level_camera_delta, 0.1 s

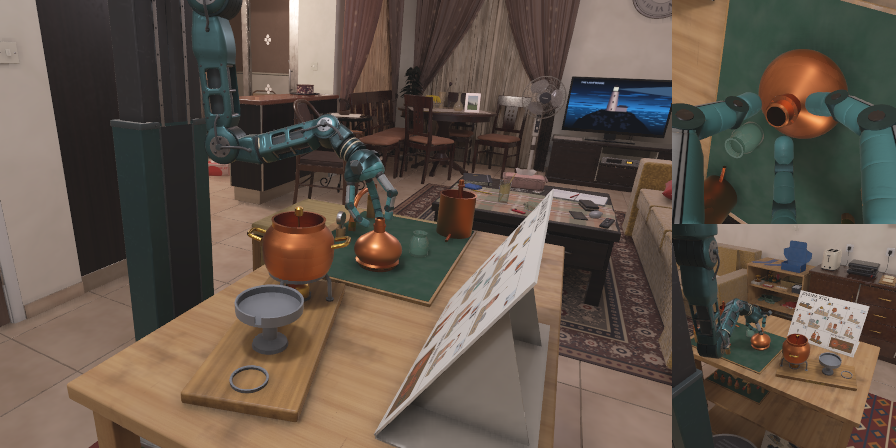R 109 327 995, 31 91 -27, -69 42 59, 44, tips 0 -31 152, 26 15 152, -26 15 152. Base. Camera 453, 1 33 94, 100 -4 0

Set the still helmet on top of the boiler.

R505514496500500500501t500500500i500500500m500500500 B500500500
